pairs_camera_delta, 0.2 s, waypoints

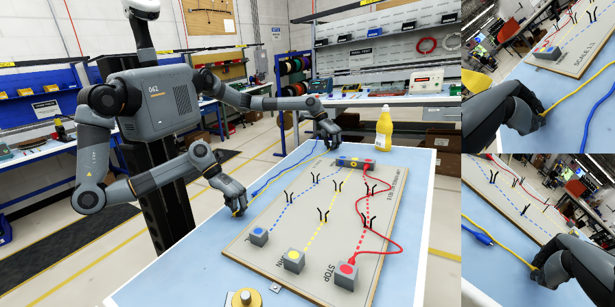R 21 184 759, 15 93 35, 78 11 -61, 5, tips 17 36 123, 24 57 125, 6 57 124, -13 40 58. L 482 -32 1126, 17 93 34, -52 -21 83, 4, tips 17 -37 123, 24 -58 124, 6 -58 125, -13 -41 59. Base. Camera 454, -16 -92 -35

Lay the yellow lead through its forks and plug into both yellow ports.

R: position x=-1 y=-5 z=-2 rotation rx=+0.0 ry=-0.1 rz=-0.1 grip=-5 thumb thumb_x=+5 thumb_y=+34 thumb_z=-17 index index_x=-1 index_y=-18 index_z=-9 middle middle_x=+0 middle_y=-17 middle_z=-9 ring ring_x=+0 ring_y=+0 ring_z=-1 | L: position x=-1 y=-3 z=-2 grip=-4 thumb thumb_x=+6 thumb_y=-37 thumb_z=-20 index index_x=-2 index_y=+19 index_z=-9 middle middle_x=+0 middle_y=+20 middle_z=-11 ring ring_x=+0 ring_y=+0 ring_z=-1 | base forward=+0 left=+0 turn_left=+0.0
